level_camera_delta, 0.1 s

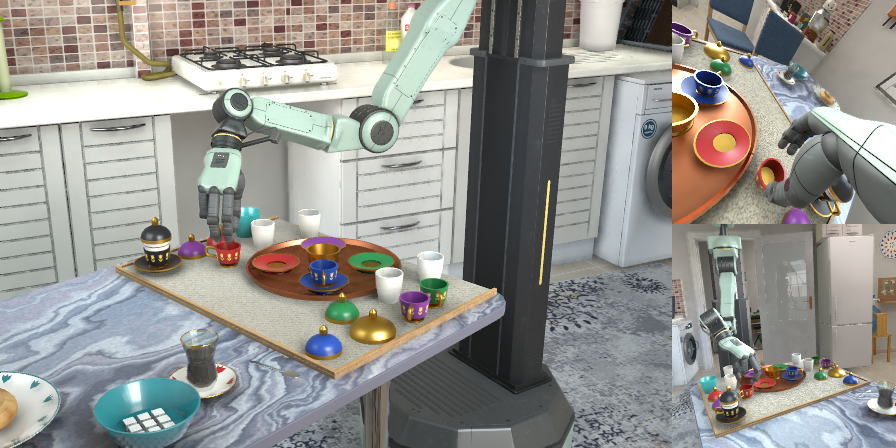R -224 580 1628, 0 100 -2, -18 -2 -98, 58, tips 20 18 149, 31 94 150, 8 95 150, -13 48 79. Base. Camera 671, 0 33 94, 100 0 0

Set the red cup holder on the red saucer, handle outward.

R496504502500507501501t500500500i500500500m500501500r500500500 B500500500
